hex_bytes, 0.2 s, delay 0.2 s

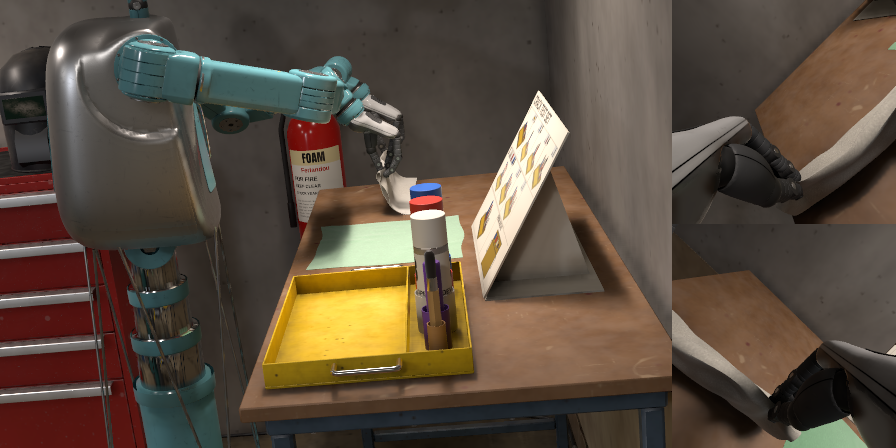R 50 499 2207, 0 100 0, 100 0 -9, 0, tips 13 40 125, 21 48 125, 4 49 125. L 69 500 2419, 1 100 0, -100 1 8, 0, tips 15 -37 126, 22 -50 125, 6 -49 125. Base. Camera 595, -3 27 96, 99 12 0

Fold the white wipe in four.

7FD6BE913800800800FFF80080080080080080080080080080094890D800800800FFF800800800800800800800800800800800800
